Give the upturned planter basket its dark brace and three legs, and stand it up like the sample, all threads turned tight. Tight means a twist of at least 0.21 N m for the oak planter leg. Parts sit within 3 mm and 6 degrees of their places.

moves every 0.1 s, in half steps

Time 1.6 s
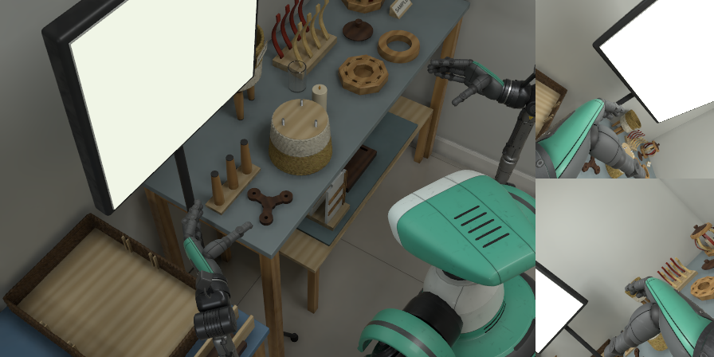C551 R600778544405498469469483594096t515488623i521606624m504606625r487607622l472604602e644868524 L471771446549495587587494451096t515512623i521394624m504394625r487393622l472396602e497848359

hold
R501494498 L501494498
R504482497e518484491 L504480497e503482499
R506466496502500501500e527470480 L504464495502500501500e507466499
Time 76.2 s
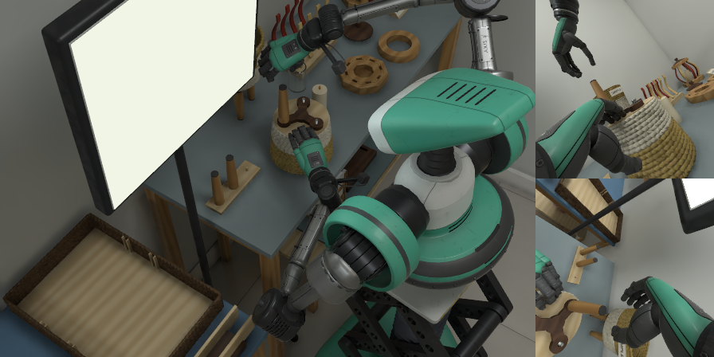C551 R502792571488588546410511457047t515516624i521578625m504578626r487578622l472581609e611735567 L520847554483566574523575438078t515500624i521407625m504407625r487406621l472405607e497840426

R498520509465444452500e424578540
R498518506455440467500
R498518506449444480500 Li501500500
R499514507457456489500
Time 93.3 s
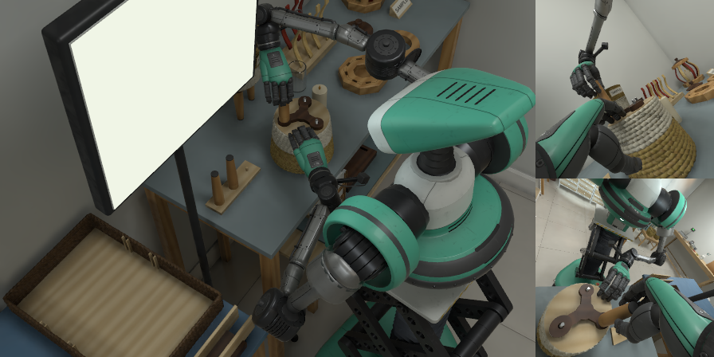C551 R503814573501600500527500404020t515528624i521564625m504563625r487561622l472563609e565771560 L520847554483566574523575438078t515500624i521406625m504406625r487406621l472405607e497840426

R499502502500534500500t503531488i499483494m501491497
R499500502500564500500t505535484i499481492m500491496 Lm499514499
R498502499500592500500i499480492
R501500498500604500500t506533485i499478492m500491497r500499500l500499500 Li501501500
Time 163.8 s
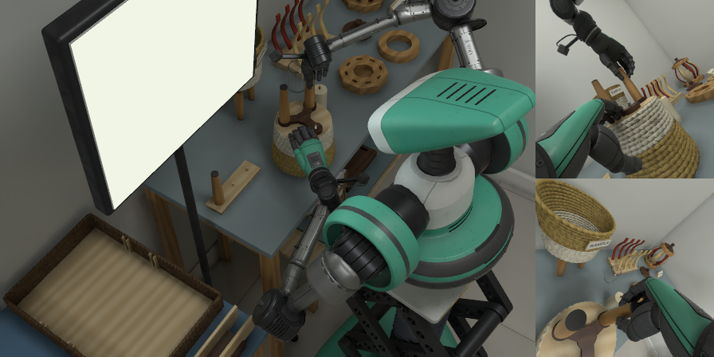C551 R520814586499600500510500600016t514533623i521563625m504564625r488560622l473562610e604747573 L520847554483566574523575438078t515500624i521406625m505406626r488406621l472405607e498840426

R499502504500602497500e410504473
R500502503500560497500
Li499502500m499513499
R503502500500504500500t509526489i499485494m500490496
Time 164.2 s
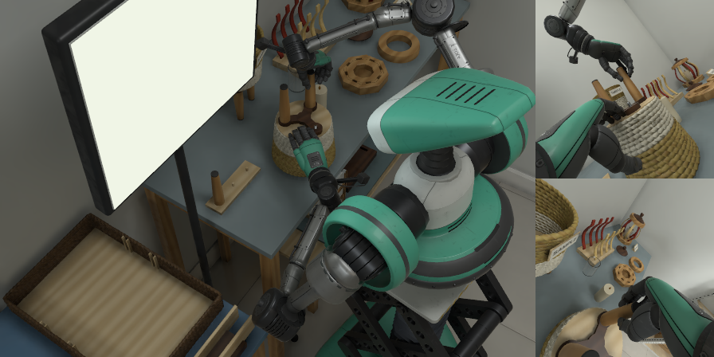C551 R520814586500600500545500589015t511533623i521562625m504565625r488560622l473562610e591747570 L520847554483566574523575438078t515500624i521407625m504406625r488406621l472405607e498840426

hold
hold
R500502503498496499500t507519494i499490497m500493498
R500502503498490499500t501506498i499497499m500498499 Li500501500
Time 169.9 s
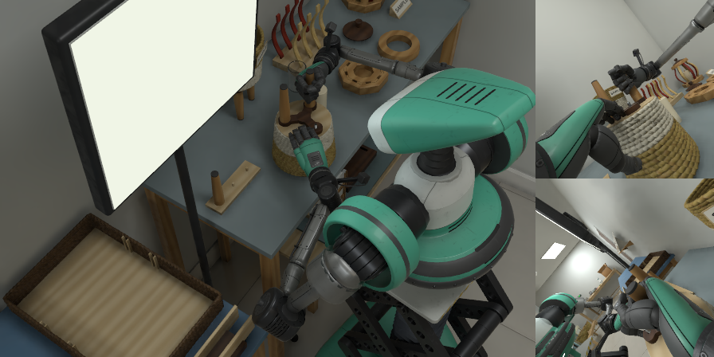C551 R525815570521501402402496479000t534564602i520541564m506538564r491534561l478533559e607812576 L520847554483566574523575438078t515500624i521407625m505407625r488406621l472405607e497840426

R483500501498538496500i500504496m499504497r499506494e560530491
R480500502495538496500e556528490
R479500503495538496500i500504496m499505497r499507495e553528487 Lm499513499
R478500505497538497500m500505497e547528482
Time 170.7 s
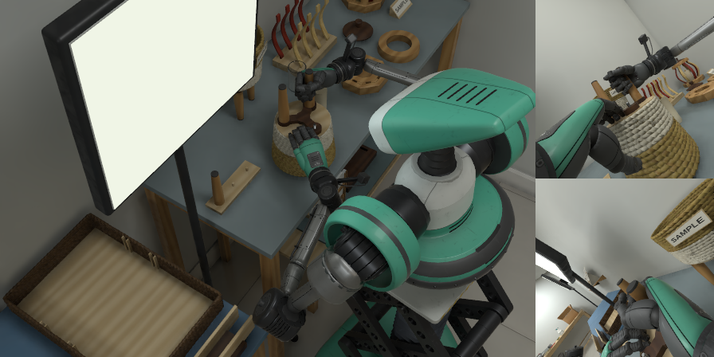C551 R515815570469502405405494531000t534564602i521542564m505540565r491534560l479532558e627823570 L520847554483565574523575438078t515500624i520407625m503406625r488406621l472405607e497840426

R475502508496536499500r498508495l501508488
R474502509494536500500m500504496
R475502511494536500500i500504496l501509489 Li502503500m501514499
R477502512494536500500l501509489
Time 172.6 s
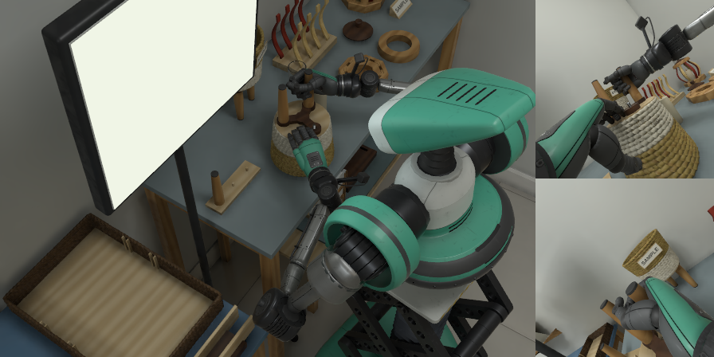C551 R507815577422502438438495578000t535550614i520536589m506538579r491533569l478530560e641820568 L519847554482566573524575439077t515500624i522408625m504407625r488407621l472405607e498840426

Rt484442510i503563538m498565546r497566554l494547550 Lm501515500
Rt486458498i500552507m499555520r498564533l493568533 Li501502501r500499500
Rt492478495m500527503r499540506l494556508 Lm500514500
Ri499509497m500510499r500518497l501527495 Lm500513500
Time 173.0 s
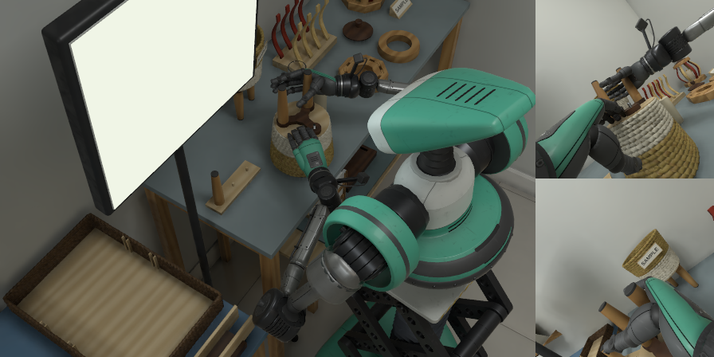C551 R506815577421501438438495579095t517491624i521600626m504602625r488597624l471592608e640821567 L519847554482565574524575439076t515500624i522408626m505408625r488406621l472405607e498840426

Rr500510498l502510495 Li500501500
Rm500503500l501507496
Li501500500m500512500
Rl500502499
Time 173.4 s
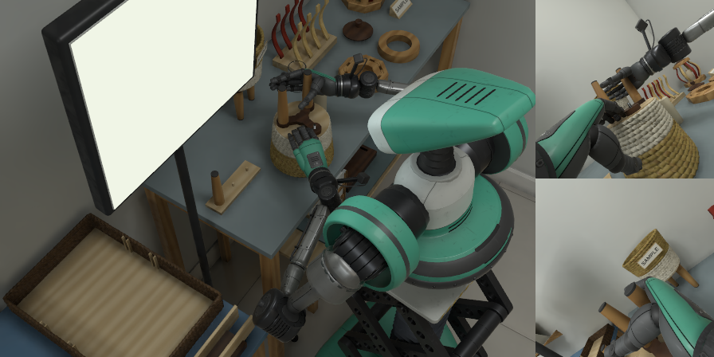C551 R506815577421501438438495578096t515488623i521602625m504606625r488607622l471604602e640821567 L520847554482565574524576439076t515500624i522408626m504408625r488406621l472405607e498841426

Rl500501500 Li500499500m500511501
hold
hold
Lm500511500
Lm500510500
Li501499499
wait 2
Li501499500m500510500
Lm500509500
Li501499500
Ri500503499 Li501499500
hold
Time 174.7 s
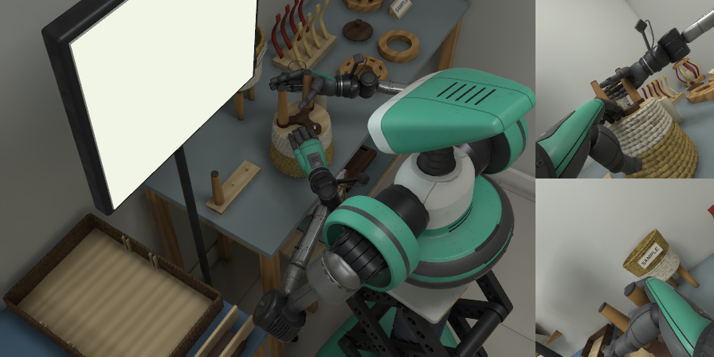C551 R506815577421501438438495578096t515488623i521603625m504606625r488607622l472603603e640822567 L520847554482565574524576439077t515500624i521407625m504407625r488406621l472405607e498841426

hold
Lm500509500
hold
hold
Li501499501m500509501
hold
Lm501508501
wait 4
Li500500499
Li500501499
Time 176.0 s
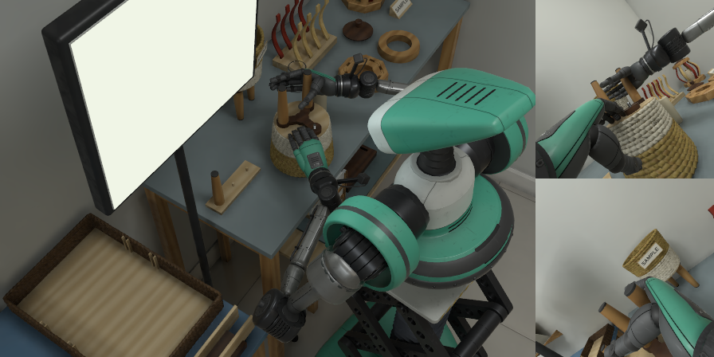C551 R506815577421501438438495578096t515488623i521604625m504606625r488607622l472603603e640822567 L520847554482565574524575439078t515500624i521406626m504407625r488406621l472405607e498841426

hold
Lm500509500
hold
hold
hold
hold
Lm500508501
Li501501501
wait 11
Lm500508500
hold
hold
R501480498504500501500t500510502i500496501m500496500r500496500l500497502 Li502502499
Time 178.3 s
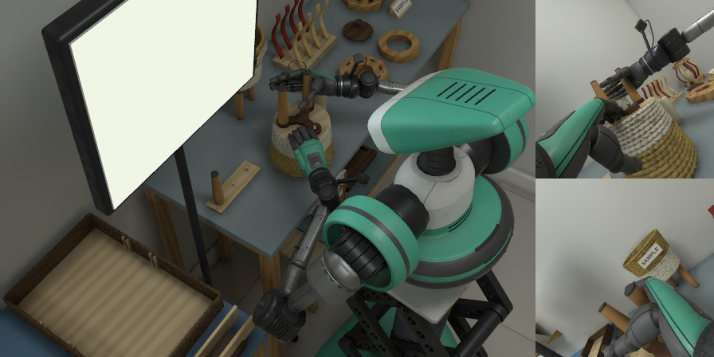C551 R506815577422501438438494578096t515488623i521604625m504606625r488607622l472603603e640822567 L520847554483565574524575439078t515500624i521406626m504407625r488406621l472405607e498841426

R504456501516498500500t500516502i500490501m500491500r500491500l501492504
R509428502535490496500t500517501i500489500m500488500r500489500l501490505
R510414501553480487500t500512500m500488500r500489500l501490504
R501422490561472478500t500511500i500493499m500488500r500489500l500489502 Li501501501
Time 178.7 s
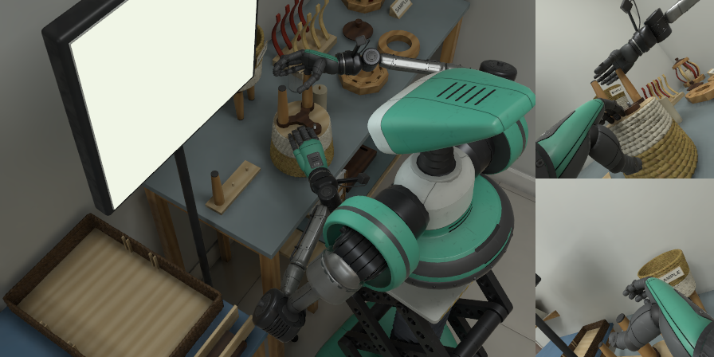C551 R508800576429525434429476566070t515507624i521591625m504592625r488593622l473591609e641809574 L520847554483565574524575439078t515500624i522407624m504406625r488406621l472405607e498840426

R488444474559470471500i500489500m500488500r500489500l500490501e463424537
R466476447547468469500t500508500i500488500m500488500r500489500e437452531
R450500423539468470500t500506500i500499500m500501500r500495500l499500500e413472526 Li500502501
R442514411543468465500t501519497i500495499m500499499r500496500l500499500e395470521
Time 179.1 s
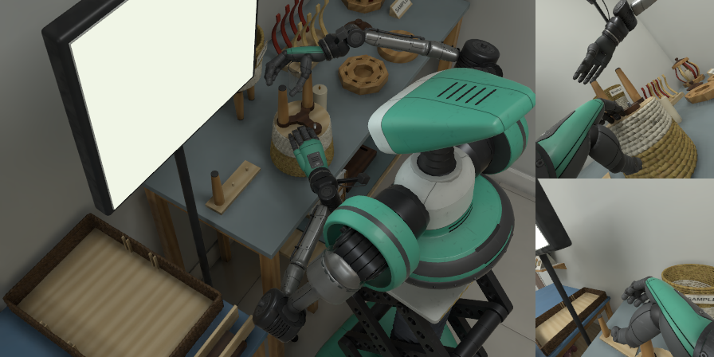C551 R501798562456562435410477538051t515516624i521582625m504583625r488582622l472584609e628798581 L520847554483566574524575438079t515500624i521406625m504406625r488406621l472405607e498840426

R443516415553472459500t500501500i500497500m500496500r500497500l500497500
R452512439566482453500t501509498i500491499m500492499r500496500
R465510467574492456500t499491501i500499500m500496500 Lm499509501
R474506496578502461500
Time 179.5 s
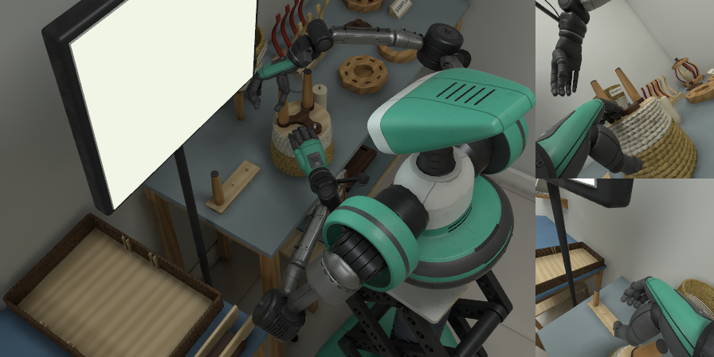C551 R493802553489595472402495520040t515521624i521576625m504577625r488578622l472580609e603785582 L520847554483566574523575438079t515500624i521406626m504406625r488406621l472405607e498841426

R477510512571510469500 Li500503500
R470542501544508482500e442468479 Lm499510500
R463578482518502494500
R458594472504500498500
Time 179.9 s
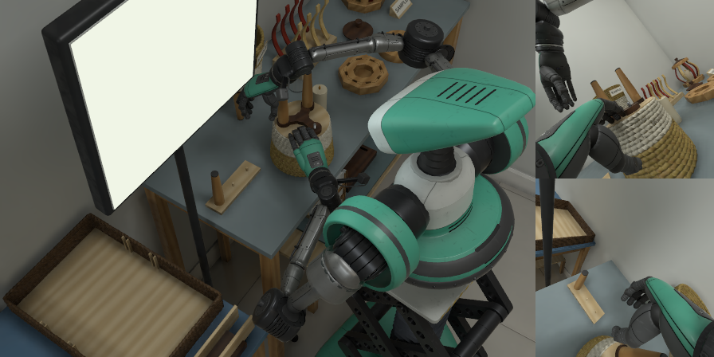C551 R486813552501600500403501524046t514516624i521578625m504578625r488578622l472580609e589778578 L520847554483566574523575438078t515500624i521407625m504406626r488406621l472405607e498840426

R453592466
R444572458 Lm500510500
R432552450
R424532444e428506452
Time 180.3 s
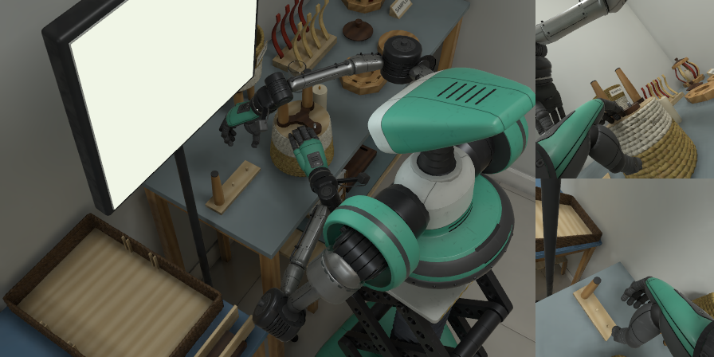C551 R473828542501600500403501524047t514516624i521578625m504578625r488578622l472580609e577785571 L520847554483566574523575438078t515500624i521407625m504406626r488406621l472405607e498840426

R421518441
R423510443
R427510446500500503500 Lm499511499
R450518463
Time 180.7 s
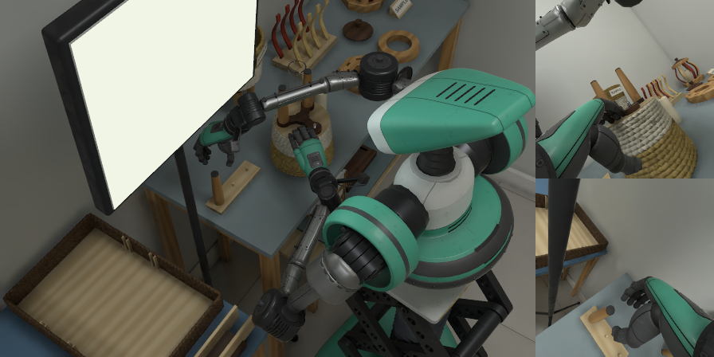C551 R457831530501600500403501524047t514516624i521578625m504578625r488578622l472580609e562785558 L520847554483566574523575438078t515500624i521407625m504406625r488406621l472405607e497841426

R474526481
R491518495
Lm500511500
hold
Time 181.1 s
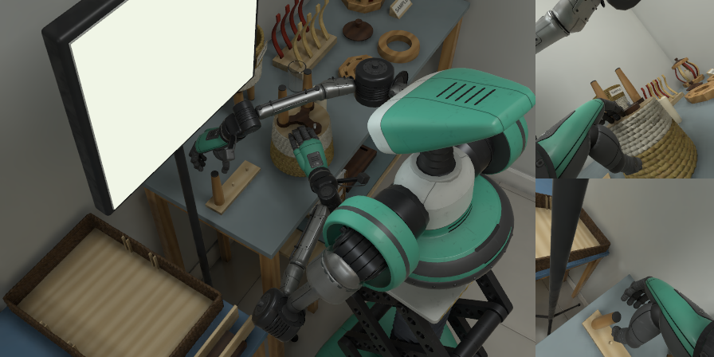C551 R455834529500600500403500524047t514516624i521578625m504578625r488578622l472580609e559787554 L520847554483566574523575438078t515500624i521407625m504406625r488406621l472405607e497841426

hold
R500516503
R500534503
R500550503e501516498
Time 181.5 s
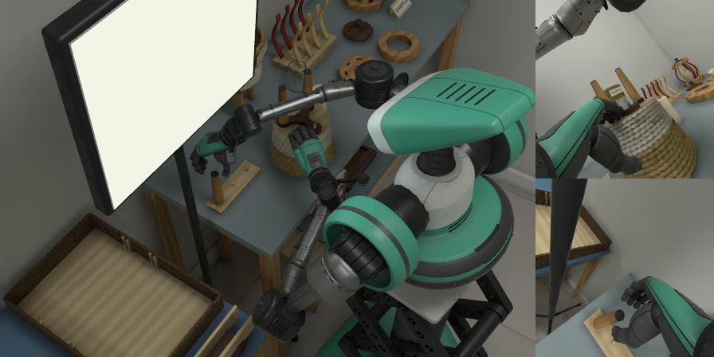C551 R455839529500600500403500524047t514516624i521578625m504578625r488578622l472580609e559789554 L520847554483566574523575438078t515500624i521407625m504406625r488406621l472405607e497841426

R500558503
R500554500
R500544500
R500524500
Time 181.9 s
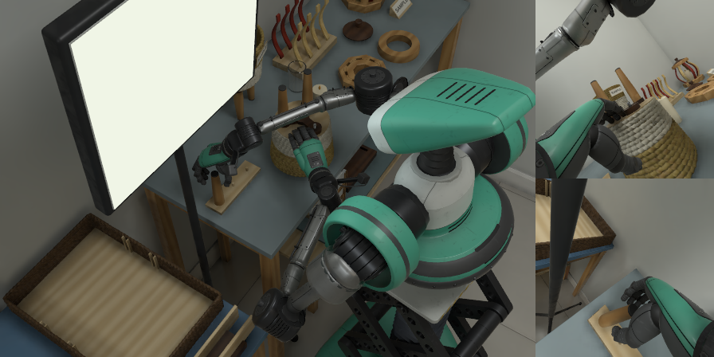C551 R456849529500600500403500524047t514516624i521578625m504578625r488578622l472580609e559793553 L520847554483566574523575438078t515500624i521407625m504406625r488406621l472405607e497840426

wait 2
Lm500511500
Rt501503500i500498500m500498500r500497500l500496500
Rt501505500i500495500m500496500r500495500l500494500
Rm500496500r500495500
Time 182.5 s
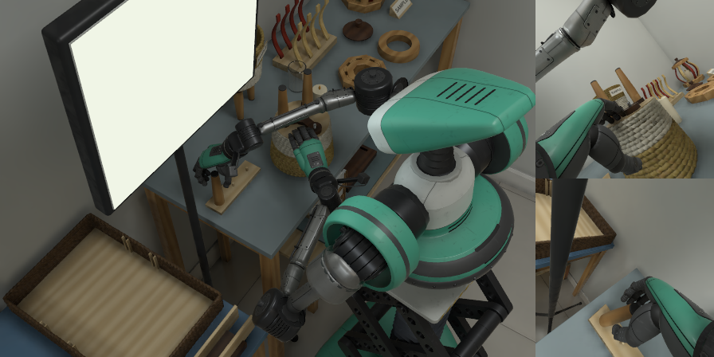C551 R456849529500600500403500524040t515519624i521575625m504575625r488575622l472576609e559794553 L520847554483566574523575438078t515500624i521407625m504406625r488406621l472405607e497840426

Rt500504500i500496500m500496500r500495500l500494500
R499500502t500504500i500496500m500496500r500494500l500495500 Lm499512500
Rt500504500m500496500r500494500l500495500
Rt500504500i500496500m500496500r500494500l500495500
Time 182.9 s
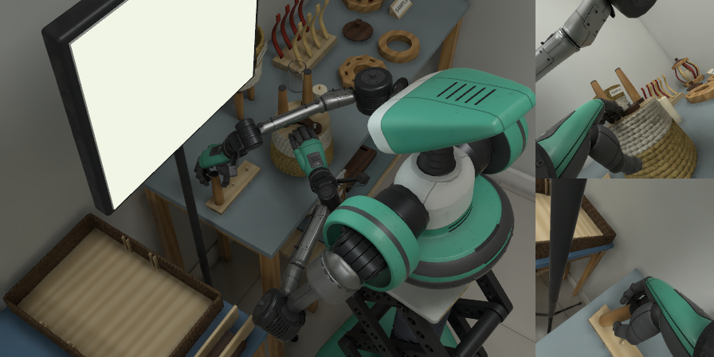C551 R456849529500600500403500524031t515524624i521570625m504570625r488568622l472570609e559794553 L520847554483566574523575438078t515500624i521407625m504406625r488406621l472405607e497840426

Rt500504500i500497500m500496500r500494500l500495500
Rt500504500i500496500m500496500r500494500l500495500
Rt500504500i500496500m500496500r500494500l500495500
Rt500505500m500496500r500494500l500495500
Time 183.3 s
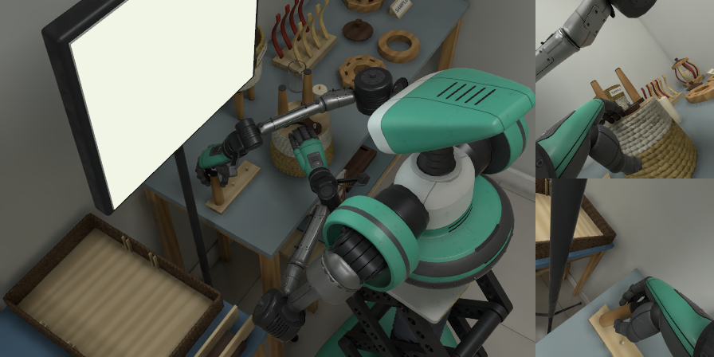C551 R456849529500600500403500524022t515528624i521565625m504565625r488560622l472563609e559794553 L520847554483566574523575438078t515500624i521407625m504406625r488406621l472405607e497840426

Rt500505500i500496500m500496500r500494500l500495500
Rt499500500i500496500m500496500r500494500l501495500
Rt500507498i500498499m500499499r500502500l501501500 Lm500512500
Rt502522492i500492497m500496498 Lm500512500
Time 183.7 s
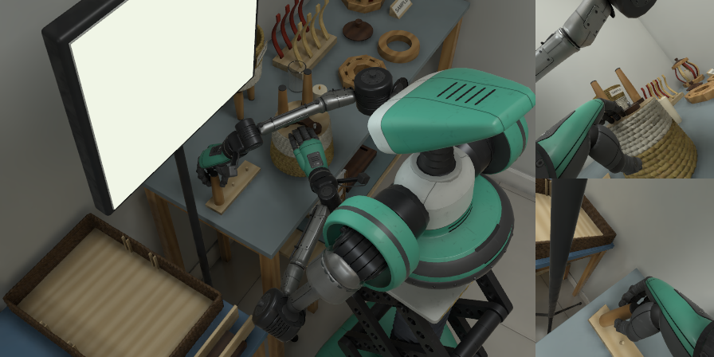C551 R456849529500600500403500524018t515530624i521564625m504563625r488557622l473560609e559794553 L520847554483566574523575438078t515500624i521407625m504407625r488406621l472405607e497840426

Rt504535485i499486495m500493497l500503500 Li500502500m500512501
Rt504535484i499482494m501490496
Ri499480493m501488495
Ri499478492m501487495r500499500l500499500
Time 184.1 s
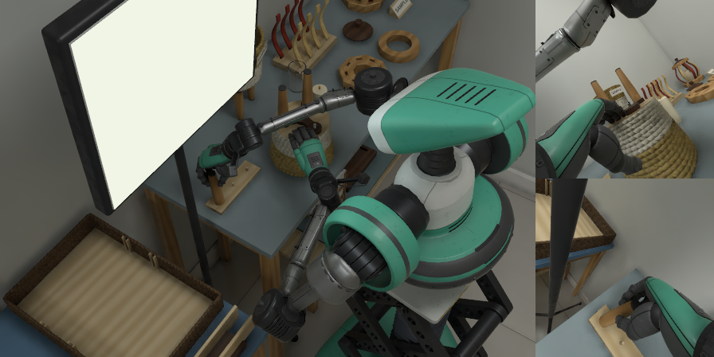C551 R455849529500600500403500524015t516534623i522565625m504564625r488559622l473562609e559794553 L520847554483565574523575439078t515500624i521407625m504407626r488406621l472405607e497840426

hold
Ri498479492 Li500501501m500512500
hold
Lm500512499
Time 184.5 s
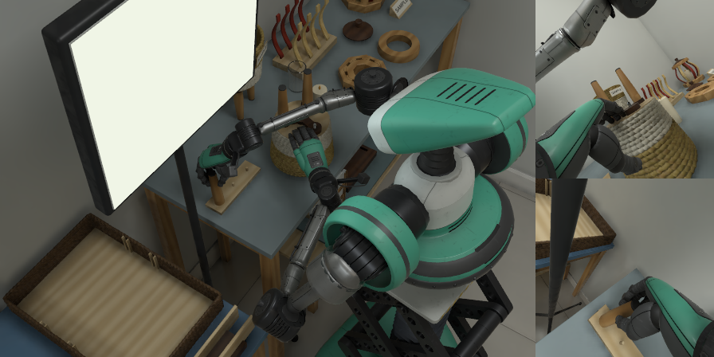C551 R456849529500600500403500524015t516534623i521565625m504564625r488558622l473561609e559794553 L520847554483565574523575439078t515500624i521407626m504406626r488406621l472405607e497840426

hold
R499498502 Li500501500
R499482502
R502460501500498500500
R512444510500488500500
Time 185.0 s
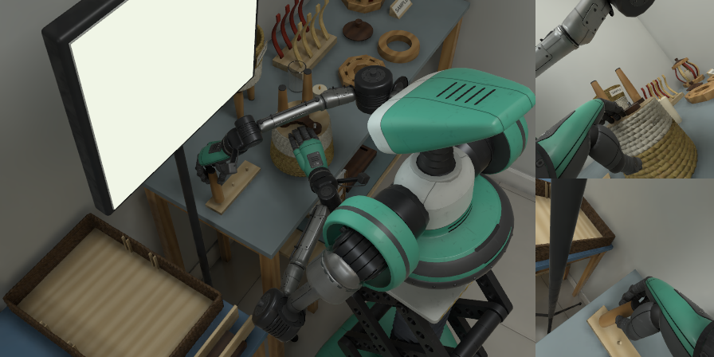C551 R456845529500600500403500523015t516534623i521565625m504564625r488558622l473561609e560792554 L520847554483565574523575438078t515500624i521407626m504407626r488406621l472405607e497840426

R524438521500476500500 Li500501499
R541436532498460499500e543474552
R553434540498448499500
R559430548498440499500
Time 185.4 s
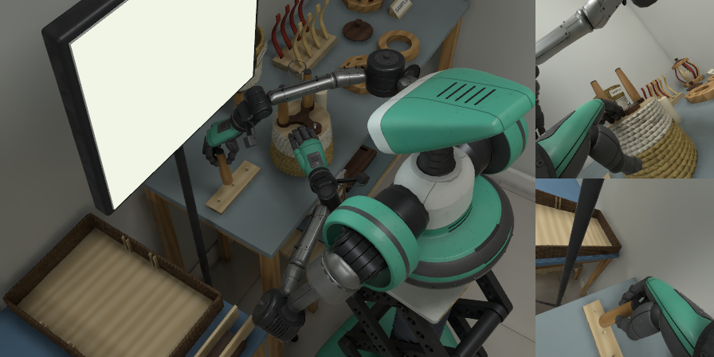C551 R464831535500600500400500496015t516534623i521565625m504564625r488558622l473561609e568787564 L520847554483565574523575438078t515500624i521407625m504407625r488406621l472405607e497840426

R564428549498436499500
R564428549497434500500 Li501501501
R562428550497434500500
R564428551498434499500t503531486m501486494
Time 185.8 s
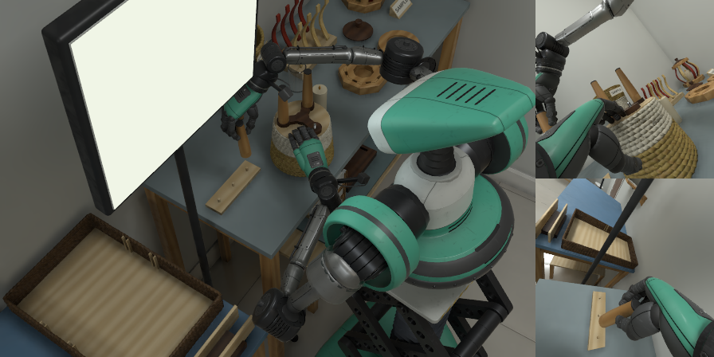C551 R476818545500600500410500456015t516534623i521565625m504564625r488558622l473561609e578786572 L520847554483565574523575438078t515500624i521407625m504407625r488406621l472405607e497840426

R565430550498434499500
R572442548498426499500e505476504 Li500501500
R580454544498418499500
R585474535498412499500 Lm499511499
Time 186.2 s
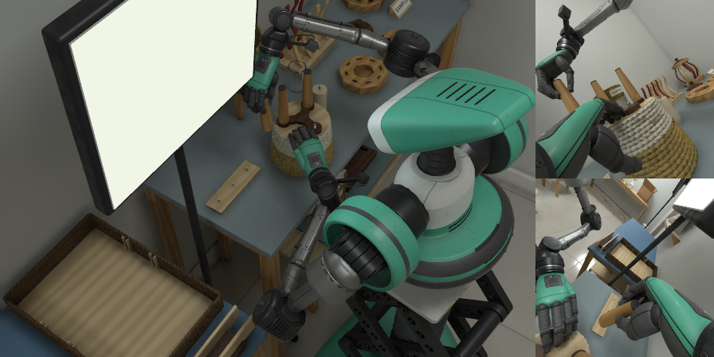C551 R494803556499600500452500413015t516534624i521565625m504564625r488558622l473561609e581782573 L520847554483565574523575438078t515500624i521407625m504407625r488406621l472405607e497840426

R588494530500408497500
R586510528500408497500e502488501
R583518526498410496500e513474506
R576522522500416497500e521456510
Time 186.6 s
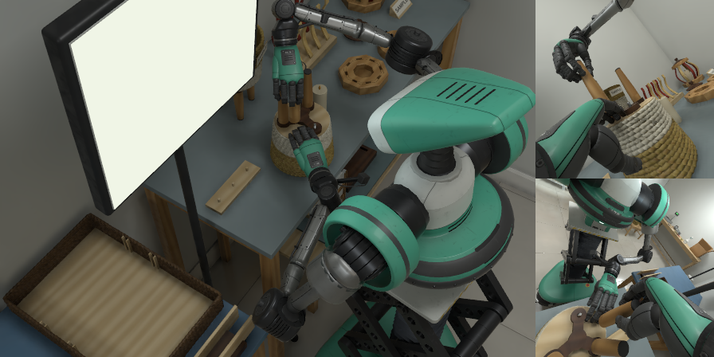C551 R512804562499600500517500401015t516534624i521565625m504564625r488558622l473561609e582779574 L520847554483566574523575438078t515500624i521407625m504406625r488406621l472405607e498840426

R565526519500428497500e525440508
R548524514498450496500e523452504
R531520510497470497500e512474502
R513514506498486499500
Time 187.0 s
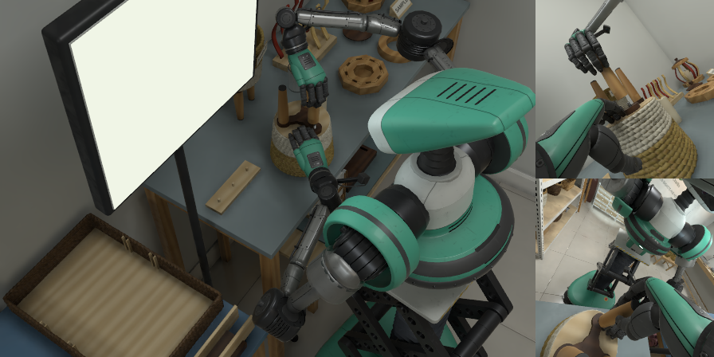C551 R523808565500600500553500415015t516534624i521565625m504564625r488558622l473561609e587770576 L520847554483566574523575438078t515500624i521407625m504406625r488406621l472405607e497840426

Lm499512500
hold
hold
R496508502495500496500e494494495
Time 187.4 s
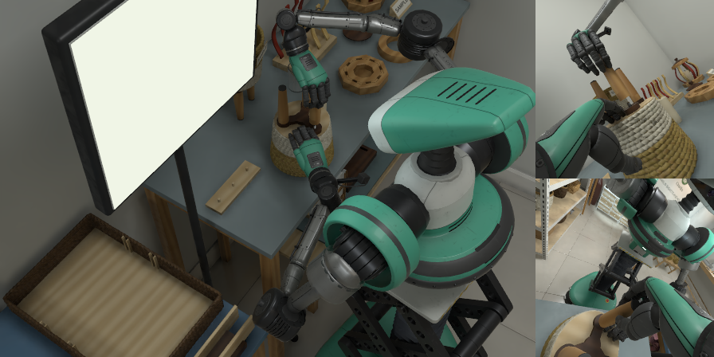C551 R524809565500600500556500417015t516534624i521565625m504564625r488558622l473561609e587770576 L520847554483566574523575438078t515500624i521407625m504406625r488406621l472405607e498840426

R495512503494500495500e487496494
R496508502495500496500e491496495
Re498500499
hold
